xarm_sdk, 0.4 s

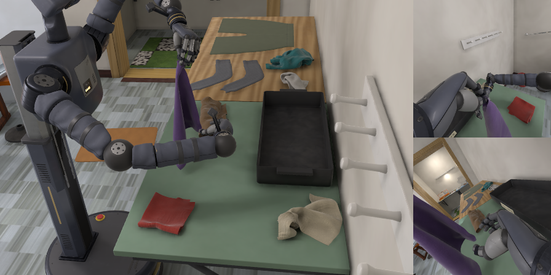R 557 -62 194, -73 55 -40, 60 80 0, 41, tips 15 19 124, 21 75 125, 4 75 125, -13 75 121, -27 77 109. L 477 -18 422, -7 -52 -85, -79 55 -28, 0, tips 14 -45 124, 23 -52 126, 7 -52 126, -13 -47 122, -27 -49 110. Base. Camera 801 -1345 1019, -16 82 -55, 99 15 -6
right.set_servo_cartesian([557.1, -62.5, 194.0, -179.5, -66.5, 142.5])
right.set_gripper_position(366)
right.move_thumb(14.7, 18.7, 124.2)
right.move_index(20.8, 74.8, 125.3)
right.move_middle(4.3, 75.1, 125.2)
right.move_ring(-12.9, 75.5, 121.4)
right.move_little(-27.5, 77.5, 109.2)
left.set_servo_cartesian([477.5, -18.4, 422.5, -161.9, -26.7, -133.3])
left.set_gripper_position(0)
left.move_thumb(14.0, -45.1, 123.6)
left.move_index(22.5, -51.6, 126.1)
left.move_middle(7.0, -52.2, 126.1)
left.move_ring(-12.6, -46.6, 121.7)
left.move_little(-27.2, -49.2, 109.6)
base.move(0.0, 0.0, 0.0)

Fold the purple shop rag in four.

right.set_servo_cartesian([556.6, -52.5, 192.1, -179.6, -66.6, 144.6])
right.set_gripper_position(364)
right.move_thumb(14.8, 18.5, 124.2)
right.move_index(20.8, 74.5, 125.2)
right.move_middle(4.4, 74.7, 125.2)
right.move_ring(-12.9, 75.6, 121.4)
right.move_little(-27.5, 76.8, 109.1)
left.set_servo_cartesian([477.2, -18.8, 422.6, -161.9, -26.6, -133.3])
left.set_gripper_position(1)
left.move_thumb(20.4, -80.8, 102.0)
left.move_index(18.6, -27.7, 114.1)
left.move_middle(4.9, -39.7, 119.6)
left.move_ring(-12.6, -46.5, 121.7)
left.move_little(-27.3, -49.2, 109.6)
base.move(-0.1, 0.0, 0.0)
